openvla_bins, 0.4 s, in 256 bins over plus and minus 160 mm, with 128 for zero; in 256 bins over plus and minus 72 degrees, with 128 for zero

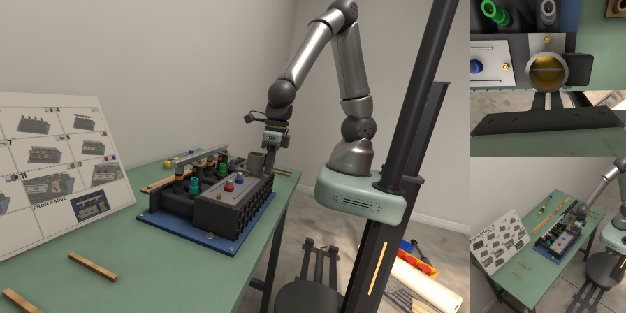R 104 40 703, -12 96 26, 32 -21 92, 9. Base. Camera 311, 12 -96 -26

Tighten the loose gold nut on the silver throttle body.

127 128 127 121 185 143 56 128 128 128
